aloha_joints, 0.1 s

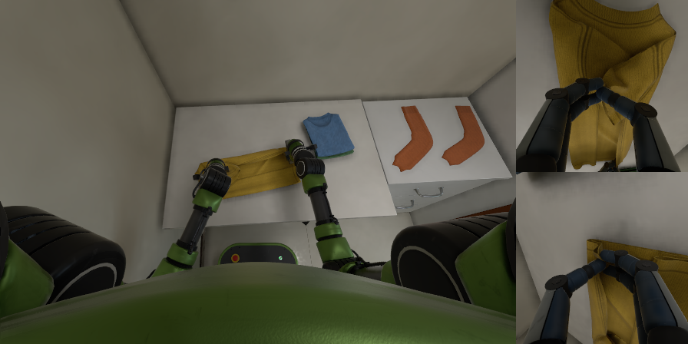R joints -8 -8 96 20 -22 155, 557 -136 816, 43 9 -90, -85 -29 -44, 0, tips 0 -3 140, 12 6 144, -12 7 144. L joints -21 -18 114 -29 -57 -139, 422 146 834, 13 3 -99, 97 21 13, 0, tips 0 1 139, 12 -7 144, -12 -6 144. Torso joints 675. Base. Camera 91 0 1657, 40 0 -91, 0 -100 0
[-0.371, -0.320, 1.992, -0.503, -0.995, -2.432, 0.00, 0.000, 0.001, 0.139, 0.012, -0.007, 0.144, -0.012, -0.006, 0.144, -0.139, -0.148, 1.667, 0.353, -0.390, 2.703, 0.00, 0.000, -0.003, 0.140, 0.012, 0.006, 0.144, -0.012, 0.007, 0.144, 0.675, 0.000, 0.000, 0.000]

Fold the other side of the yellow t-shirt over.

[-0.396, -0.348, 1.977, -0.539, -0.963, -2.377, 0.00, 0.000, -0.017, 0.127, 0.012, 0.012, 0.134, -0.012, 0.012, 0.134, -0.135, -0.165, 1.657, 0.425, -0.339, 2.631, 0.00, 0.000, 0.016, 0.128, 0.012, -0.013, 0.134, -0.012, -0.013, 0.134, 0.675, 0.000, 0.000, 0.000]
